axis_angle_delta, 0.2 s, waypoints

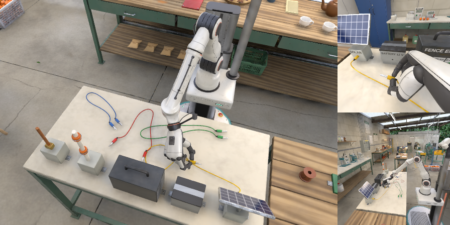R 669 21 910, 4 59 -81, 99 -14 -5, 1, tips 24 48 155, 26 76 158, 9 63 89, -14 60 80, -31 59 73. Base. Camera 1211 27 1985, -60 -14 -79, -26 96 3

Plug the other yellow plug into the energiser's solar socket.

position: -1.8 -3.1 1.0; rotation: 0.56 0.12 -0.82 16.5; gripper: 0.0; thumb: 0.1 1.0 -0.4; index: 0.2 -0.9 -0.5; middle: 0.0 0.0 0.0; ring: 0.0 0.2 -0.1; little: 0.1 0.0 0.0
base: 0.0 0.0 0.0
